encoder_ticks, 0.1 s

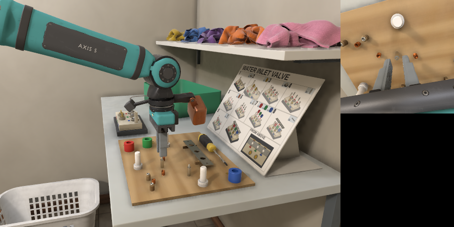R joints 8 5 104 0 71 10, 690 -91 64, 0 0 -100, 32 95 0, 21. Camera 323 -680 376, 54 80 -28, 83 -56 -1
2142,2109,3229,2049,2854,2166,21

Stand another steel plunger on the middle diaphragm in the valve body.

2143,2116,3250,2049,2826,2165,21
